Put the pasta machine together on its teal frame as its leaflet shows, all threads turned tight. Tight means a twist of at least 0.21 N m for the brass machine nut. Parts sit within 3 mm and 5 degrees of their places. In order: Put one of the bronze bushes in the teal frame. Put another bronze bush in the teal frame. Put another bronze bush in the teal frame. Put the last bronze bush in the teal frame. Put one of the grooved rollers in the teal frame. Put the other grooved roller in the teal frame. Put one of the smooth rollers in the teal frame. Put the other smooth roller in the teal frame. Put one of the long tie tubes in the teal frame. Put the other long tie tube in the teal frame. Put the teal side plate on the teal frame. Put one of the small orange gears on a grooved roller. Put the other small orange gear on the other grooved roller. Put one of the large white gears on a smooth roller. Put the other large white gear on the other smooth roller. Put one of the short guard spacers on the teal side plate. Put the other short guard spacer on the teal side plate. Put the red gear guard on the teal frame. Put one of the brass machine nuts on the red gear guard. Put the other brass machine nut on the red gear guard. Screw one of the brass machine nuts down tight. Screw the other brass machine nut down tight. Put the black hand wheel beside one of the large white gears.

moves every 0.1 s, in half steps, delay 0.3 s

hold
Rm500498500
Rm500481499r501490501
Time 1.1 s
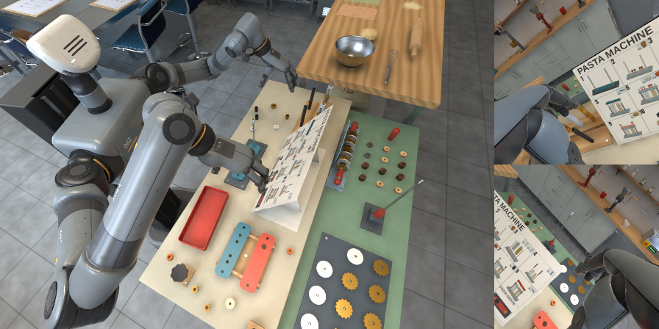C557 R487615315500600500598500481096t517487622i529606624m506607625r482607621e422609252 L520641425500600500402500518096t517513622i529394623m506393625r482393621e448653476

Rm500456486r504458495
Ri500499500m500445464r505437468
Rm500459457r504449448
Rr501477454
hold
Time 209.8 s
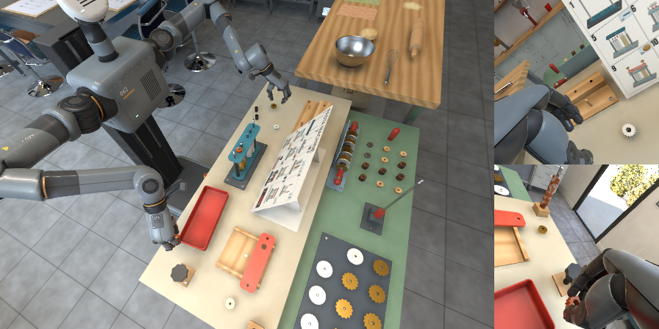C557 R434682300500600500521500402012t517531624i525559625m506561625r487542557e344605309 L526682454500600500405500530038t517480624i526426624m506426624r487459567e450612533

R566460574501464498500
R563460576501464498500
R558462580500464500500
R556464582500466500500
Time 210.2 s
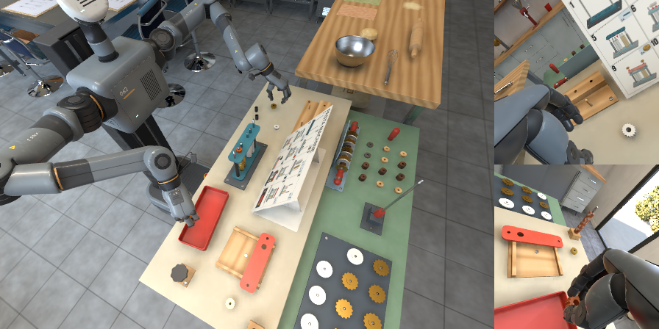C557 R448673316500600500546500411012t517531624i525559625m506561625r486543556e354603308 L526682454500600500405500530038t517480624i526426624m506426624r487459567e450612533

R554466583500466500500e555486507
R550466585503464499500e552482512
R548466588503464499500
R544468590500466500500
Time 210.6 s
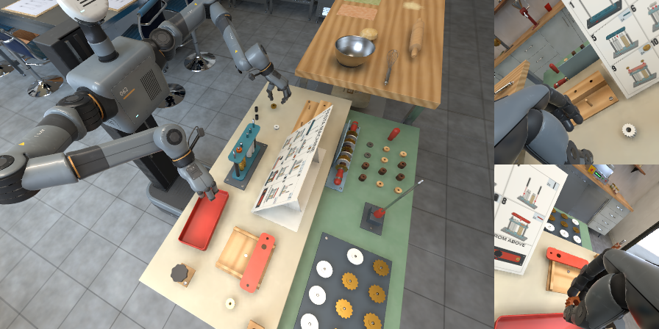C557 R461664334500600500568500427012t517531624i525559625m506561625r486543556e367601309 L526682454500600500405500530038t517480624i526426624m506426624r487459567e450611533

R544470593500464500500
R544476593501464498500
R544482593501464498500e559490526
R543492592501464498500e560492529
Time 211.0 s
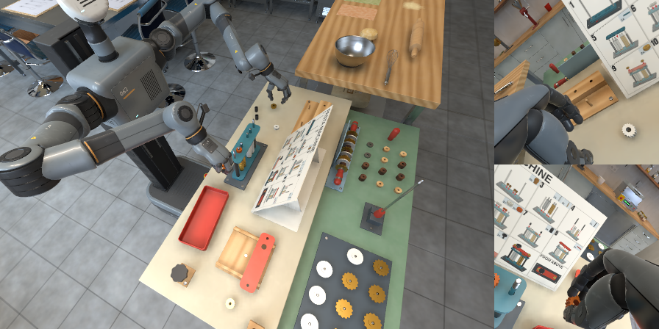C557 R472657353499600500585501448012t517531624i525559625m506561625r486543556e379599312 L526682454500600500405500530038t517480624i526426624m506426624r487459567e450612533

R538516582500468500500
R530536565500476500500
R518544535501486498500
R507540512
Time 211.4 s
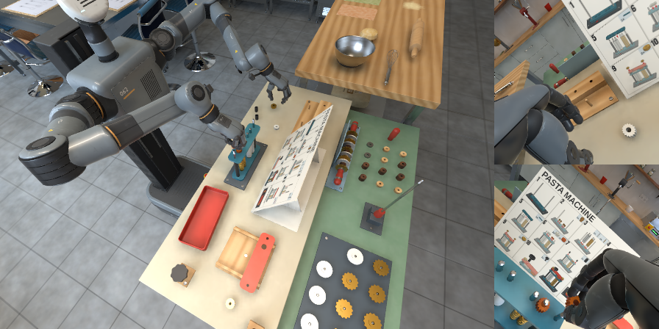C557 R482655374499600500596501473012t517531624i525559625m506561625r486543556e393598318 L526682454500600500405500530038t517480624i526426624m506426624r487459567e450611533

R498524499
hold
hold
hold
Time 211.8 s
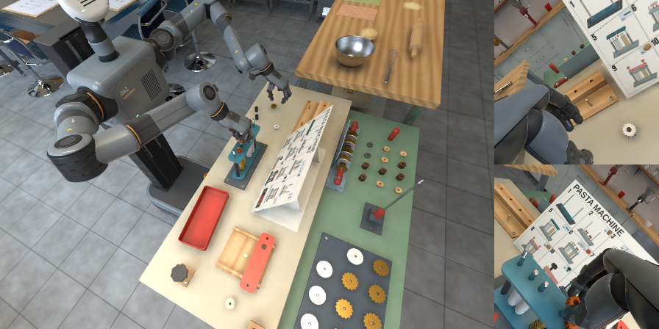C557 R485663381499600500598501482012t517531624i525559625m506561625r486543556e398602320 L526682454500600500405500530038t517480624i526426624m506426624r487459567e450611533

R500504500
R498508499
R498510499
R500508500
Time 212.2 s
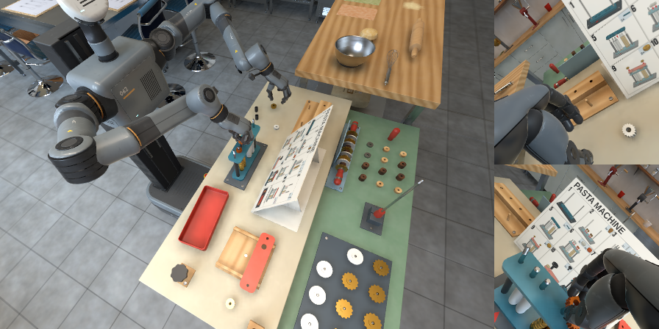C557 R485663381500600500598500481012t517531624i525559625m506561625r486543556e397602319 L526682454500600500405500530038t517480624i526426624m506426624r487459567e450611533

hold
hold
R500500500
hold
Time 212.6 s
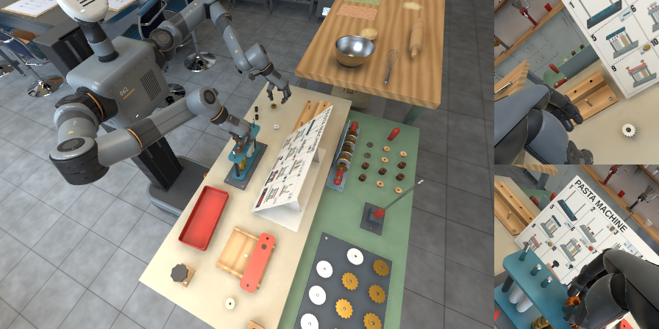C557 R485665380500600501598500481012t517531624i525559625m506561625r486543556e398603319 L526682454500600500405500530038t517480624i526426624m506426624r487459567e450611533

R500502500
R500512500
R500522500t501508498i500497499m500495498
R500524500t500503499i500499499m500498499
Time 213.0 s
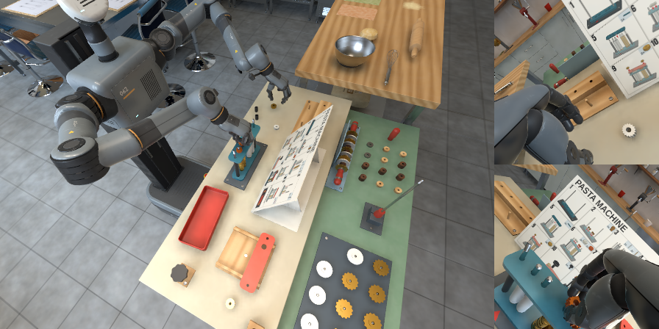C557 R485665380500600501598500481012t517531624i525559625m506561625r486543556e398604319 L526682454500600500405500530038t517480624i526426624m506426624r487459567e450611533

R500520500t500499500i500501500m500501500e503502502
R497512501t500499500i500501500
Rt500498500i500502500m500502500
Rt500498500i500503500m500503500
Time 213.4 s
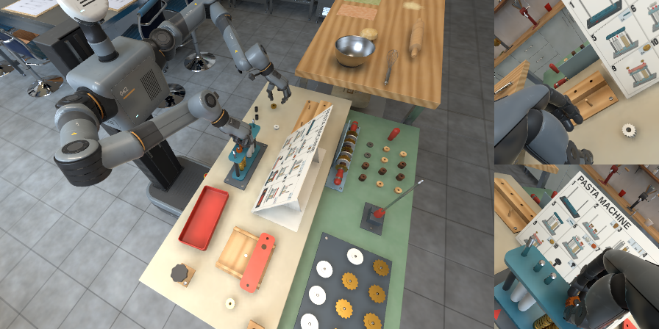C557 R485670380500600501598500481013t517530624i525560624m506561625r486543556e398605319 L526682454500600500405500530038t517480624i526426624m506426624r487459567e450612533

Rt500494500i501506500m500506500r500499502
Rt500491499i501508500m500510499r500499505
Rt500491499m500509499r500497506
R500502500t500493499m500507499r500498506
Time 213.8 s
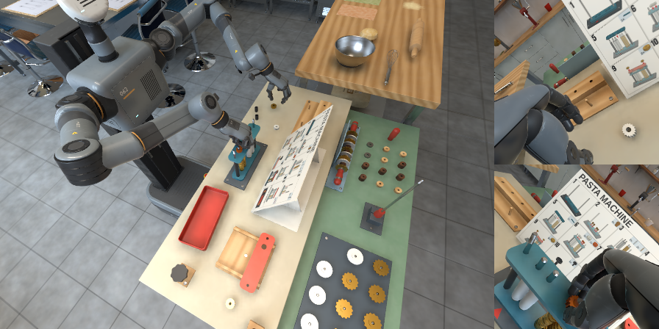C557 R484670381500600501598500481017t517529624i525562624m506564625r486543556e398605319 L526682454500600500405500530038t517480624i526426624m506426624r487459567e450612533

Rt500498500i500502500m500501500r500499505
Rt500502501m500497501r500500504
Rt500503501i500502501
Rt500503500i500502501
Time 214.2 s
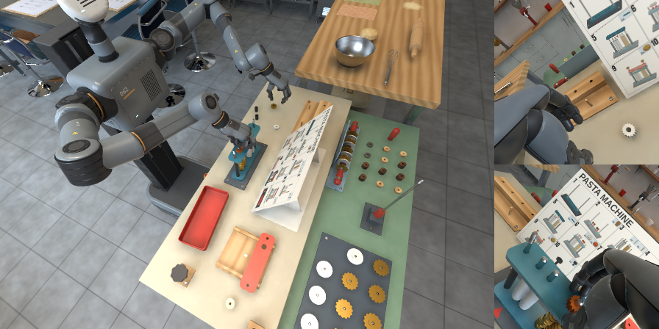C557 R484670381500600501598500481035t517520623i525569624m506574624r487540563e398605319 L526682454500600500405500530038t517480624i526426624m506426624r487459567e450612533

Rt500504499i500499500m500498499
R500500500t500505499i500498499m500498499r500500499 L499502497
R500492500t500499500i500503500m500503500 L499514490
R501480498t500487501i501513501m500514501r500501500 L499530480
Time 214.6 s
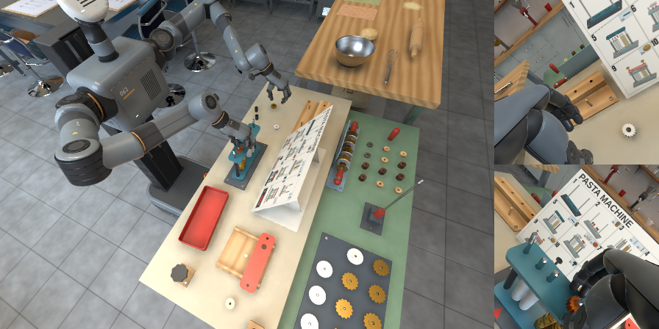C557 R485670381500600501598500481030t517523623i526570625m506570625r487540566e398605319 L526682454500600500405500530038t517480624i526426624m506426624r487459567e450612533

R502470497500504500500t500479501i502519501m500520501r500500501 L498548466
R505466489500508500500t500482500i502516500m500516500 L498562456
R512458467500510500500 L497568450
R517456444502510501500 L498564451
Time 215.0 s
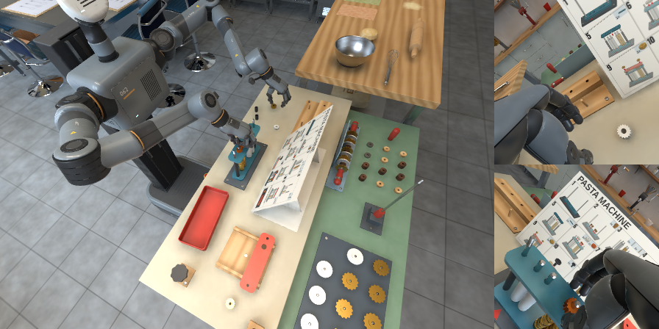C557 R485667380500600501598500480051t517514624i527581626m506582625r487541566e398604320 L525688450500600500405499530038t517480624i526426624m506426624r487459567e453616530

R520464422502508501500 L499550461
R523476405500506500500e469492485 L497534475
R522494400500506500500e470502483 L499516487499500497500
R518512399500506500500e475512484
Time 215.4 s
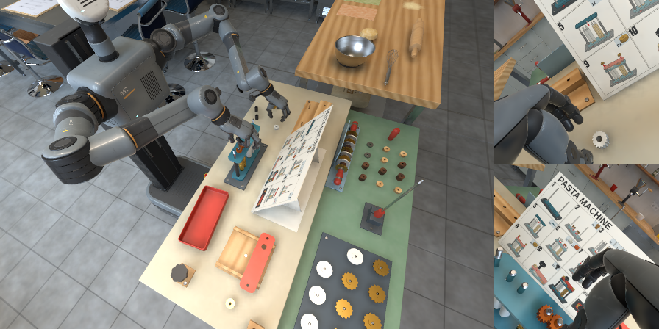C557 R488658369500600501596501473069t517504623i527590625m506590625r487540567e393601318 L525702440499600500405499530038t517480624i526426624m506426624r487459567e460626524

R515528400498506499500e477516485
R515534400498506499500e483520486
R514540402500506500500e486520489
R513542403500506500500e489518491
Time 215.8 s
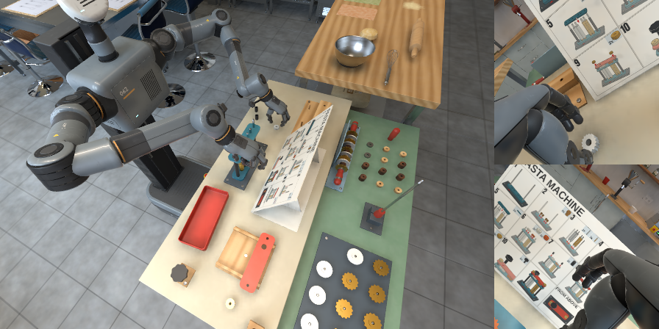C557 R492660347500600501595501469070t517504623i527590625m506590625r487540567e387602314 L525704438500600500405500530038t517480624i526426624m506426624r487459567e461628523

R513542403498508499500
R512542405498508499500
R513542403500506500500
R512542405500506500500
